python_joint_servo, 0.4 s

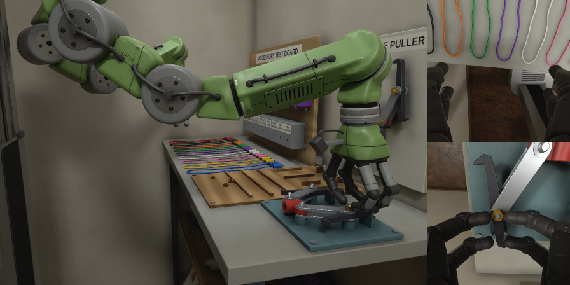R joints 22 20 23 64 135 129 22, 561 -388 40, 7 0 -100, 0 100 0, 15, tips 18 -16 130, 18 15 131, -18 15 130, -18 -15 131. L joints 27 -34 83 66 65 -154 128, 393 355 119, 0 0 -100, 0 -100 0, 126, tips 18 74 147, 18 -74 147, -18 -74 147, -18 74 147. Torso joints 780. Base. Camera 153 -828 259, 30 94 -18, 95 -31 -1
right.servo_j([0.391, 0.341, 0.401, 1.117, 2.363, 2.247, 0.379])
right.gripper.move(0.015)
right.move_thumb(0.018, -0.016, 0.130)
right.move_index(0.018, 0.015, 0.131)
right.move_middle(-0.018, 0.015, 0.130)
right.move_ring(-0.018, -0.015, 0.131)
left.servo_j([0.468, -0.589, 1.440, 1.156, 1.133, -2.682, 2.236])
left.gripper.move(0.126)
left.move_thumb(0.018, 0.074, 0.147)
left.move_index(0.018, -0.074, 0.147)
left.move_middle(-0.018, -0.074, 0.147)
left.move_ring(-0.018, 0.074, 0.147)
torso.move(0.780)
base.move(0.000, 0.000, 0.000)

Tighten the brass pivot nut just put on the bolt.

right.servo_j([0.390, 0.315, 0.471, 1.056, 2.380, 2.268, -0.233])
right.move_thumb(0.018, -0.015, 0.130)
right.move_index(0.018, 0.015, 0.130)
right.move_ring(-0.018, -0.014, 0.130)
